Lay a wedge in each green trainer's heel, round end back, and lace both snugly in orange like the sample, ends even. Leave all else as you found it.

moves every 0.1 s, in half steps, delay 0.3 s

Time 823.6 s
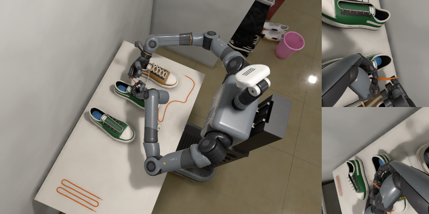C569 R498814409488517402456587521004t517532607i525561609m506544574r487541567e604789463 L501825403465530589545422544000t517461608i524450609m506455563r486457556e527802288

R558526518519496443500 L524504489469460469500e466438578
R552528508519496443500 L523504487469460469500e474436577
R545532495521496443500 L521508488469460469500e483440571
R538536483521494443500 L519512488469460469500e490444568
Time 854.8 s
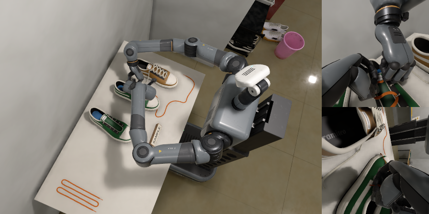C569 R494840410457577454587523456000t517539608i524551609m506544575r487541566e576786446 L493831398498599517589509455000t517459607i524450609m506455564r486457557e511766292

R506478528525508497500m500500497 L511462496
R504474533536512494500m500500497r500500497 L506480498
R501474536545514493500m500500497r500500497 Lt501496498i500504498m500500498r500499498
R502474533548514492500m500500497 Lt501499499i500501499m500500501r500500501
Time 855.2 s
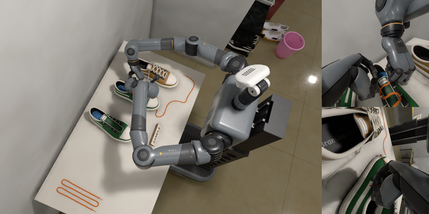C569 R494838413456582463586526456000t517540607i524549608m506544572r487541564e577784448 L495821397498599517589509455000t517459607i524450609m506455564r486457557e511763289

R505470528548516492500m500500497r500500497 Lm500501502r500501502
R509464522548516492500m500500497 Lt501499499i500501499m500501504r500501504
R513460516548516492500m500500497r500501497 Li500501499m500501504r500501503
R512458515548516492500m500500497 Lm500500503
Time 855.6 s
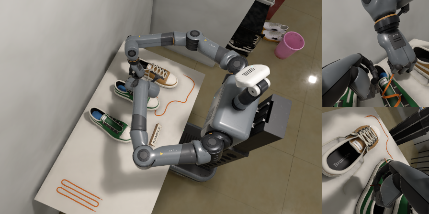C569 R495832422459591498583537458000t517540607i524549608m506544569r487541561e575774451 L495821397498599516589509455000t517460607i524450609m506455564r486458557e511762289

R509466512538512494500m500500497r500501498
Rm500501498r500501498 Lr500500501
hold
hold
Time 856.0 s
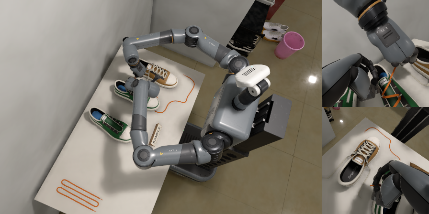C569 R498824426465588533581546463000t517540607i524549608m506544565r487542558e571765449 L495821397498599517589509455000t517460607i524449609m506456568r487458560e511762289

R500498500500500500500
Lt500499499i500501499
R503496501500502500500
R512482521502508499500
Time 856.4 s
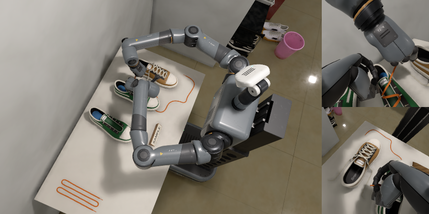C569 R498824426466587534581546463000t517540607i524549608m506545564r486543556e571765448 L495821397498599516589509455000t517460607i524449609m506456568r487458561e511762289

R522466541504516499500e522494524
R528456549504522499500e525490527
R525460548504524499500e522486524
R509478535498526501500e511494513
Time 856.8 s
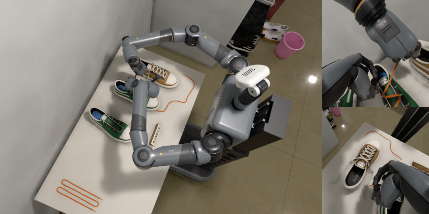C569 R500819431468587538578546459000t517540607i524549608m506545564r486543556e573764451 L495821397498599517589509455000t516460607i524449608m506456568r487458561e511762289

R490498519491530499500e499504498
R468526502480536499500 Lt501498500
R450546487473538502500
R441556480469540503500
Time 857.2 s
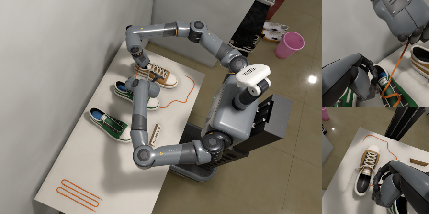C569 R502815439478589541567544440000t516540607i524549608m506545564r486543556e576763454 L496821397498599516589509455000t516460607i524449608m506456568r487458561e511762289

R441558480469542503500
R450560481471542503500
R460562481473540502500
R481566484475538501500
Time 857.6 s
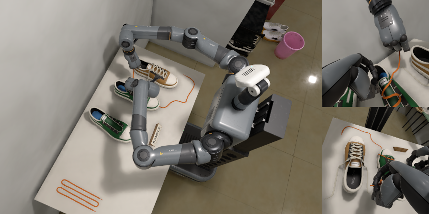C569 R492826435487595527547530417000t516541607i524549608m506545564r486543556e568770444 L495821397498599516589509455000t517460607i524449608m506456568r487458561e511762289

R500570489478536498500
R510572494484530498500
R515570494489522498500
R512566493493512498500
